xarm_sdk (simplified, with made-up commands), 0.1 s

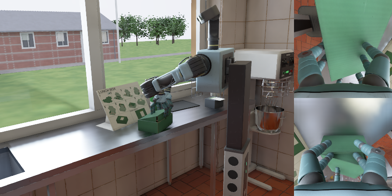R 448 -134 1011, 0 36 -93, -100 -2 0, 52, tips 18 -34 131, 19 34 131, -19 35 131, -19 -33 131. L 414 -6 1028, 3 0 -100, 100 2 3, 82, tips 18 53 130, 19 -45 132, -19 -45 132, -19 54 131. Base. Camera -392 1504 1553, 50 -83 -24, -86 -51 -4
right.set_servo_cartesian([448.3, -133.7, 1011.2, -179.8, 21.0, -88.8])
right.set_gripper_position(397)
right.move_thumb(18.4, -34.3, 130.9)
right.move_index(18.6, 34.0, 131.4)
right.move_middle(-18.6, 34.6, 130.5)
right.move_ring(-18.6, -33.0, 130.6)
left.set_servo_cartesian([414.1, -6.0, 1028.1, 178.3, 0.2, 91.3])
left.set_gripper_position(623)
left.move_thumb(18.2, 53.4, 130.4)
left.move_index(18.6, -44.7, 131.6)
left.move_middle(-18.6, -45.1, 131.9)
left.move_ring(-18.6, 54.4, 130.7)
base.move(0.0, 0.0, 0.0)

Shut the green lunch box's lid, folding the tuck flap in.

right.set_servo_cartesian([446.8, -134.2, 1002.7, -179.9, 20.1, -88.8])
right.move_thumb(18.4, -35.0, 131.1)
right.move_index(18.6, 33.6, 131.4)
right.move_middle(-18.6, 38.9, 131.4)
right.move_ring(-18.6, -36.4, 131.4)
left.set_servo_cartesian([408.1, -5.9, 1017.7, 181.9, -0.1, 91.3])
left.set_gripper_position(494)
left.move_thumb(18.2, 41.4, 131.4)
left.move_index(18.6, -33.7, 131.6)
left.move_middle(-18.6, -36.2, 131.9)
left.move_ring(-18.6, 37.4, 131.7)
base.move(-0.1, -0.1, 0.0)
